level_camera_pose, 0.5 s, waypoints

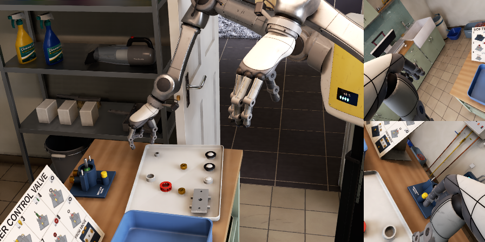R -191 941 1491, -3 100 0, -92 -3 -40, 36, tips 13 15 134, 16 87 135, 6 47 80, -11 43 71. L 122 469 867, 0 100 0, 70 0 71, 104, tips 9 10 133, 25 -112 135, 7 -113 135, -11 -113 131. Base. Camera 1096, -3 50 87, 100 5 0
R452735623497600500408497460036t500500500i500500500m500500500r500500500 L531617467500600500570500571104t500500500i500500500m500500500r500500500 B500500500

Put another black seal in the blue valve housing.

R500742629498600498414498449036m500500499r500500499 L531617466
